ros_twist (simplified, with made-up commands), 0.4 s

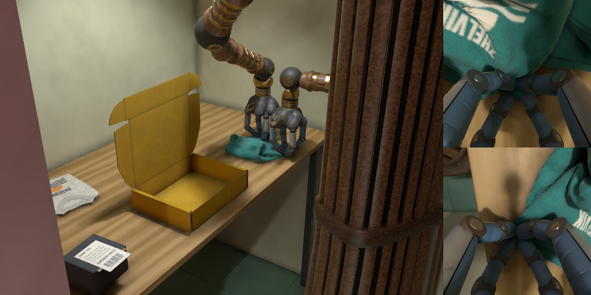R 483 -105 18, 1 1 -100, 95 -30 0, 9, tips 0 -15 176, 12 -1 174, -1 14 175, -14 0 176. L 640 -92 17, 1 0 -100, 30 96 0, 10, tips 0 15 175, 14 1 175, 0 -15 175, -14 1 175. Base. Camera -875 864 829, 80 -41 -43, -46 -89 -1

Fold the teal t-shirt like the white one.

right_twist: {linear: {x: 0.000, y: 0.001, z: -0.003}, angular: {x: 0.00, y: 0.00, z: 0.00}}
right_gripper: {position: 0.000}
right_thumb: {thumb_x: 0.000, thumb_y: 0.033, thumb_z: -0.024}
right_index: {index_x: -0.045, index_y: 0.001, index_z: -0.033}
right_middle: {middle_x: 0.002, middle_y: -0.046, middle_z: -0.036}
right_ring: {ring_x: 0.046, ring_y: 0.000, ring_z: -0.038}
left_twist: {linear: {x: 0.000, y: 0.000, z: 0.000}, angular: {x: 0.00, y: 0.00, z: 0.00}}
left_gripper: {position: 0.000}
left_thumb: {thumb_x: 0.000, thumb_y: -0.004, thumb_z: 0.000}
left_index: {index_x: -0.005, index_y: 0.000, index_z: -0.003}
left_middle: {middle_x: 0.000, middle_y: 0.003, middle_z: -0.003}
left_ring: {ring_x: 0.003, ring_y: 0.000, ring_z: -0.003}
cmd_vel: {linear: {x: 0.000, y: 0.000}, angular: {z: 0.000}}
